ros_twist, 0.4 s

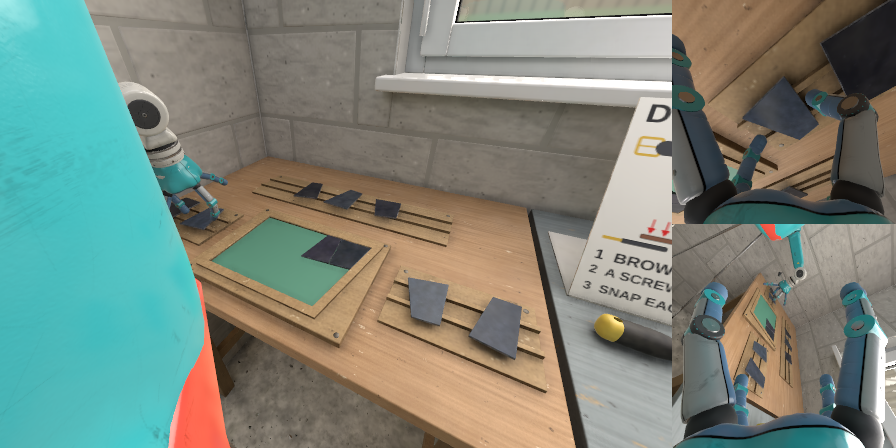R 335 -90 206, -35 93 -7, 89 36 27, 126, tips 0 -73 123, 72 0 123, 0 72 123, -72 0 123. L 162 617 28, 14 10 -98, -57 82 0, 60, tips 0 37 123, 96 0 108, 0 -37 123, -96 0 108. Base. Head 54 34. Camera 128 72 314, 49 67 -57, 81 -59 0

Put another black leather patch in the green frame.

right_twist: {linear: {x: 0.000, y: 0.000, z: 0.000}, angular: {x: 0.00, y: 0.00, z: 0.00}}
right_gripper: {position: 0.126}
right_thumb: {thumb_x: 0.000, thumb_y: 0.000, thumb_z: 0.000}
right_index: {index_x: 0.000, index_y: 0.000, index_z: 0.000}
right_middle: {middle_x: 0.000, middle_y: 0.000, middle_z: 0.000}
right_ring: {ring_x: 0.000, ring_y: 0.000, ring_z: 0.000}
left_twist: {linear: {x: 0.006, y: 0.004, z: -0.029}, angular: {x: 0.00, y: 0.00, z: 0.00}}
left_gripper: {position: 0.060}
left_thumb: {thumb_x: 0.000, thumb_y: 0.000, thumb_z: 0.000}
left_index: {index_x: 0.000, index_y: 0.000, index_z: 0.000}
left_middle: {middle_x: 0.000, middle_y: 0.000, middle_z: 0.000}
left_ring: {ring_x: 0.000, ring_y: 0.000, ring_z: 0.000}
cmd_vel: {linear: {x: 0.000, y: 0.000}, angular: {z: 0.000}}
head: {pan: 0.00, tilt: 0.00}
